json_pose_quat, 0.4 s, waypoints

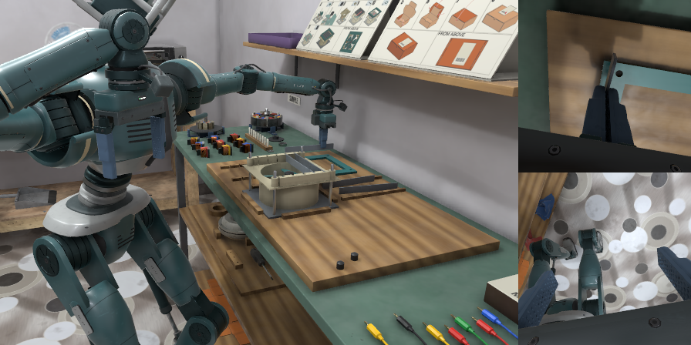R 299 -268 1099, 0 0 -100, 0 -100 0, 110. L 284 748 876, 0 1 -100, 68 -73 -1, 2. Base. Camera 814 -831 1333, -43 84 -33, 89 45 1
{"right": {"position": [0.299, -0.268, 1.099], "rotation": [0.000, -1.000, 0.000, 0.000], "gripper": 0.110}, "left": {"position": [0.284, 0.748, 0.876], "rotation": [0.005, -0.931, -0.365, -0.001], "gripper": 0.002}, "base": [0.000, 0.000, 0.000]}

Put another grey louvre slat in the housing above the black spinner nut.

{"left": {"position": [0.313, 0.609, 0.906], "rotation": [0.001, -0.988, -0.155, 0.000], "gripper": 0.000}}
